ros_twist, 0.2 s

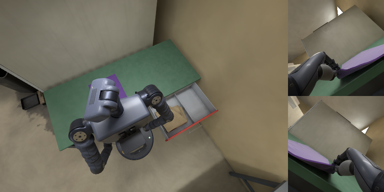R 197 -112 872, 82 12 -55, 55 7 83, 0, tips 16 42 125, 22 53 126, 3 50 125, -12 47 122, -27 49 109. L 194 180 872, 81 -17 -55, -55 9 -83, 0, tips 15 -40 125, 21 -53 126, 5 -50 126, -12 -47 122, -27 -49 110. Base. Camera -177 -26 2183, 33 -19 -92, -47 -88 1

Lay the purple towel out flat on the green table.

right_twist: {linear: {x: 0.050, y: -0.001, z: 0.134}, angular: {x: -0.01, y: 0.42, z: -0.01}}
right_gripper: {position: 0.000}
right_thumb: {thumb_x: 0.000, thumb_y: 0.000, thumb_z: 0.000}
right_index: {index_x: 0.000, index_y: 0.000, index_z: 0.000}
right_middle: {middle_x: 0.000, middle_y: 0.000, middle_z: 0.000}
right_ring: {ring_x: 0.000, ring_y: 0.000, ring_z: 0.000}
right_little: {little_x: 0.000, little_y: 0.000, little_z: 0.000}
left_twist: {linear: {x: 0.048, y: 0.000, z: 0.139}, angular: {x: -0.01, y: 0.45, z: 0.00}}
left_gripper: {position: 0.000}
left_thumb: {thumb_x: 0.000, thumb_y: 0.000, thumb_z: 0.000}
left_index: {index_x: 0.000, index_y: 0.000, index_z: 0.000}
left_middle: {middle_x: 0.000, middle_y: 0.000, middle_z: 0.000}
left_ring: {ring_x: 0.000, ring_y: 0.000, ring_z: 0.000}
left_little: {little_x: 0.000, little_y: 0.000, little_z: 0.000}
cmd_vel: {linear: {x: 0.000, y: 0.000}, angular: {z: 0.00}}
